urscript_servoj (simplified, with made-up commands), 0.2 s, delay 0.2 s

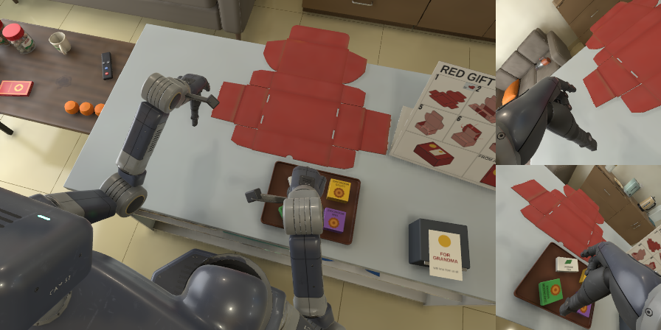R joints 91 38 -74 135 40 -98 16, 365 -280 152, 0 0 -100, 100 0 0, 72, tips 15 -12 123, 15 106 124, 6 44 75, -10 40 68, -21 39 61. L joints -20 41 -5 90 -11 -97 20, 557 34 153, 0 0 -100, -100 0 0, 72, tips 15 12 123, 15 -106 124, 6 -44 75, -10 -40 67, -22 -39 60. Torso joints 588. Base. Camera 87 -263 952, 37 14 -92, 25 -97 -4
right: servoj([1.5834, 0.6626, -1.2983, 2.3613, 0.7034, -1.7021, 0.2868])
right: rq_move(64)
right: set_thumb([0.015, -0.012, 0.123])
right: set_index([0.015, 0.106, 0.124])
right: set_middle([0.006, 0.044, 0.075])
right: set_ring([-0.010, 0.040, 0.068])
right: set_little([-0.021, 0.039, 0.061])
left: servoj([-0.3482, 0.7192, -0.0949, 1.5698, -0.1955, -1.6901, 0.3500])
left: rq_move(64)
left: set_thumb([0.015, 0.012, 0.123])
left: set_index([0.015, -0.106, 0.124])
left: set_middle([0.006, -0.044, 0.075])
left: set_ring([-0.010, -0.040, 0.067])
left: set_little([-0.022, -0.039, 0.060])
set_torso([0.588])
set_base([0.000, 0.000, 0.0000])

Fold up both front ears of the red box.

right: servoj([1.5816, 0.6638, -1.2965, 2.3611, 0.7046, -1.7029, 0.2878])
right: set_index([0.016, 0.106, 0.124])
right: set_middle([0.006, 0.043, 0.075])
right: set_ring([-0.010, 0.041, 0.066])
right: set_little([-0.021, 0.039, 0.060])
left: servoj([-0.2276, 0.7533, -0.2968, 1.4488, 0.0569, -1.5073, 0.2091])
left: set_index([0.016, -0.106, 0.124])
left: set_middle([0.007, -0.044, 0.075])
left: set_ring([-0.010, -0.040, 0.066])
left: set_little([-0.021, -0.039, 0.060])
